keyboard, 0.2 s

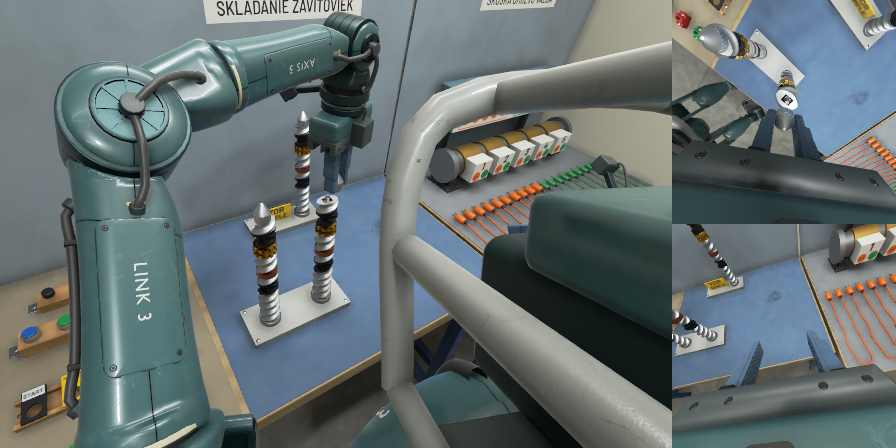R 380 399 499, -38 64 66, 87 0 49, 62. L 23 326 497, -1 100 -2, 50 2 87, 25. Base. Camera 651, 5 64 76, 100 -7 0

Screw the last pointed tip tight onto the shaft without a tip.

L> d14 f4 s5 q3 x23
